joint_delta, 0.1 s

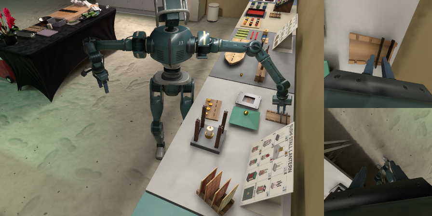R joints 116 75 -103 106 -80 100 -104, 400 -388 324, 0 0 -100, -70 -71 0, 66. L joints 80 89 -122 56 108 -44 125, 264 764 62, 8 22 -97, 32 92 23, 21. Torso joints 484. Base. Camera 1419 88 1086, -74 -9 -66, -9 100 -4

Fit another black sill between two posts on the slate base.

R500501500501500500500500 L433435474421614538447500 B500500500
